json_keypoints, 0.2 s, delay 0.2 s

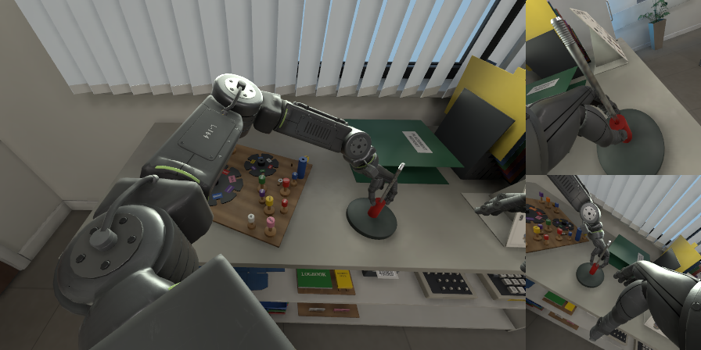R 508 -53 247, -13 12 -98, 71 70 0, 81, tips 13 -10 103, 18 89 104, 3 90 105, -11 90 102, -24 88 86. L 597 135 83, -17 -31 -94, -88 48 0, 25, tips 13 -19 105, 20 -56 106, 6 -58 106, -9 -36 47, -18 -35 43. Base. Head 49 45. Camera 108 62 556, 46 54 -71, 76 -65 0
{"right": {"points": [523.7, -68.1, 365.1, 472.5, -88.7, 247.2, 543.9, -17.9, 246.7], "thumb": [12.6, -10.4, 103.3], "index": [17.7, 89.0, 104.3], "middle": [3.3, 89.6, 105.3], "ring": [-10.5, 89.9, 102.2], "little": [-23.6, 87.9, 85.7]}, "left": {"points": [617.1, 172.2, 194.8, 577.0, 145.8, 82.5, 616.6, 124.0, 82.6], "thumb": [13.1, -19.2, 104.8], "index": [20.0, -56.2, 105.7], "middle": [6.1, -57.6, 105.5], "ring": [-8.8, -35.9, 46.8], "little": [-18.2, -34.9, 42.6]}, "base": [0.0, 0.0, 0.000], "head": [0.857, 0.780]}

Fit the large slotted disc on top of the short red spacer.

{"right": {"points": [523.3, -68.0, 365.3, 472.2, -88.8, 247.5, 543.6, -17.9, 246.9], "thumb": [12.5, -10.3, 103.3]}, "left": {"points": [598.0, 236.4, 252.1, 547.7, 212.9, 140.3, 609.4, 182.3, 140.2], "thumb": [13.1, -8.0, 104.8], "index": [20.0, -70.2, 105.7], "middle": [6.0, -70.1, 105.5], "ring": [-8.7, -34.2, 53.1], "little": [-17.8, -33.2, 47.5]}, "base": [0.1, -0.2, 0.000], "head": [0.855, 0.780]}
